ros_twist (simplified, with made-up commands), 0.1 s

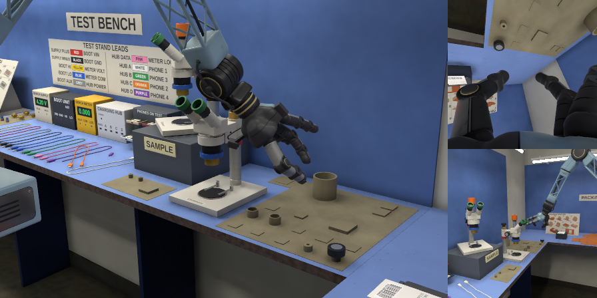R 728 -318 207, 40 -52 -75, 91 33 26, 54, tips 0 -40 175, 30 125 157, 0 38 178, -30 124 157. Base. Camera -322 -855 599, 78 56 -29, 58 -82 -2

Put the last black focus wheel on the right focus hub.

twist: {linear: {x: -0.026, y: -0.169, z: -0.211}, angular: {x: -0.21, y: 0.32, z: 0.22}}
gripper: {position: 0.055}
thumb: {thumb_x: 0.000, thumb_y: 0.000, thumb_z: 0.000}
index: {index_x: 0.000, index_y: 0.000, index_z: 0.000}
middle: {middle_x: 0.000, middle_y: 0.000, middle_z: 0.000}
ring: {ring_x: 0.000, ring_y: 0.000, ring_z: 0.000}
cmd_vel: {linear: {x: 0.000, y: 0.000}, angular: {z: 0.00}}
